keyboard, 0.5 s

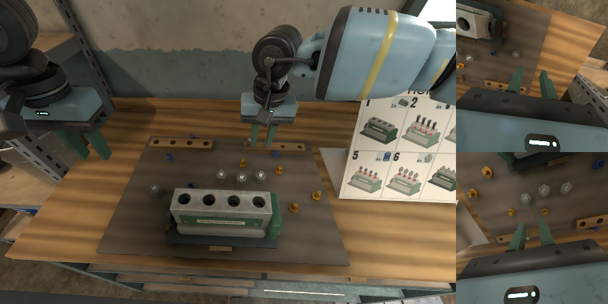R 83 332 335, 0 100 -1, -100 0 4, 26. L -253 263 236, 0 100 0, -100 0 5, 33. Base. Head 3 48. Camera 472, 0 74 67, 100 0 0

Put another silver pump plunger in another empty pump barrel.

R> d36 f47 w79
